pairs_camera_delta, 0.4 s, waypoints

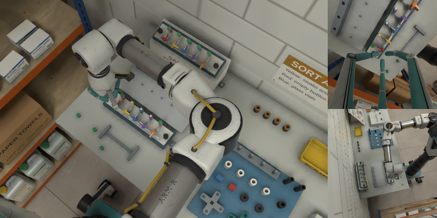R -176 -30 995, 0 38 92, -54 78 -32, 20, tips 0 -17 199, 14 8 199, -14 8 199. Base. Camera 1006, 0 -38 -92

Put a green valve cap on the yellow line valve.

position x=-64 y=+84 z=+19 rotation rx=-0.8 ry=+8.7 rz=+19.3 grip=+3 thumb thumb_x=+0 thumb_y=-1 thumb_z=+0 index index_x=+2 index_y=+1 index_z=+0 middle middle_x=-1 middle_y=+1 middle_z=+0 | base forward=+0 left=-1 turn_left=+0.0
